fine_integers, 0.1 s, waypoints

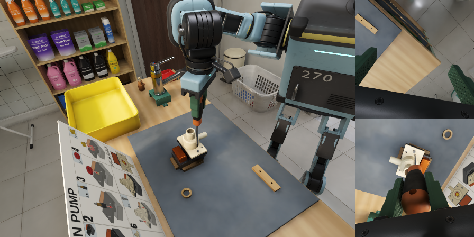R 521 -302 265, 1 -5 -100, 100 8 0, 31. L 418 111 359, 0 0 -100, 0 100 0, 110. Base. Camera 909 -84 620, -60 -45 -66, -54 84 -8
52073,-30188,26538,21022,22860,-446,3150,41799,11141,35900,-25,31412,-10,11000,0,0,0

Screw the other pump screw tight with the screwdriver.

51836,-30266,26638,14840,27216,-298,2187,41799,11115,35895,-25,31412,-8,11000,11,10,-2
